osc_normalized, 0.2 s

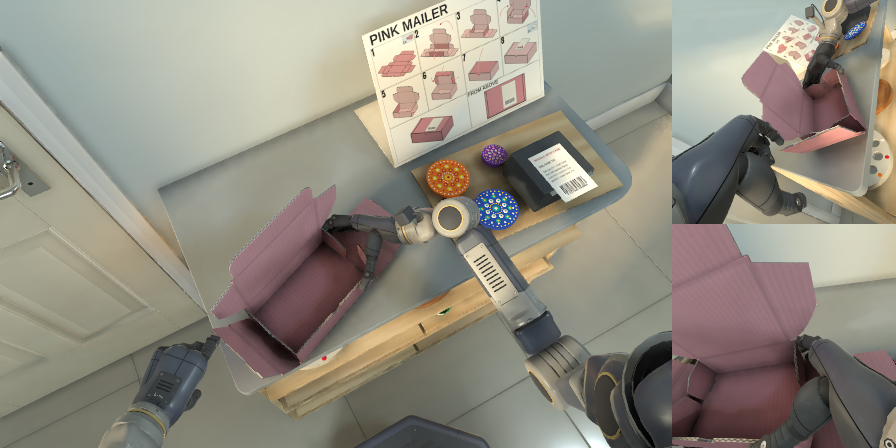R 510 -53 45, -20 79 -58, 98 16 -11, 96, tips 25 -25 115, 22 129 111, 3 131 115, -12 122 112, -28 117 93. L 417 233 136, 30 -15 -94, -63 72 -31, 48, tips 15 -4 124, 15 -90 125, 6 -43 75, -10 -40 66, -21 -39 60. Base. Camera 166 83 915, 43 -17 -89, -46 -88 -6

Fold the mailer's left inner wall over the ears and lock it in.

[0.000, 0.000, 0.000, 0.000, 0.000, 0.000, -1.00, 0.000, 0.000, 0.000, 0.000, 0.000, 0.000, 0.000, 0.000, 0.000, 0.000, 0.000, 0.000, 0.000, 0.000, 0.000, 0.028, -0.080, 0.007, -0.074, -0.030, 0.319, 0.00, 0.000, 0.000, 0.000, 0.000, 0.000, 0.000, 0.000, 0.000, 0.000, 0.000, 0.000, 0.000, 0.000, 0.000, 0.000, 0.000, 0.000, 0.000]
